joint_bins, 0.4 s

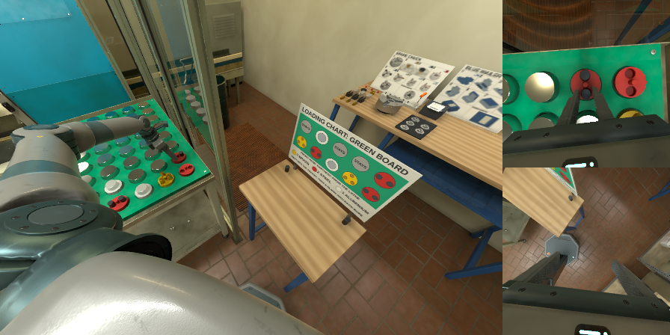R joints 130 75 -95 139 -57 104 -113, 333 -359 485, 0 0 -100, 0 -100 0, 128. L joints 49 72 -74 61 102 -52 -42, 549 711 56, 24 -10 -97, -39 -92 0, 32. Torso joints 941. Base. Head 25 50. Camera 124 34 762, 58 27 -77, 42 -91 0

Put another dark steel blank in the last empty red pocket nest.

128 128 128 128 128 128 128 255 134 136 130 141 122 120 137 63 128 128 128 128 128 128
